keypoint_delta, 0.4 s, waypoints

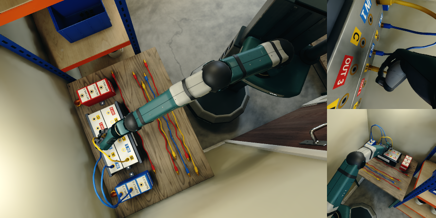R -315 899 -20, -78 58 23, -32 -6 -95, 0, tips 17 37 106, 19 53 107, 7 45 63. Base. Camera 1032, -1 99 12, 100 1 0

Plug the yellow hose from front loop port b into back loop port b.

R499512501502502502502503502t502513492i502490492m500499505 B501500501
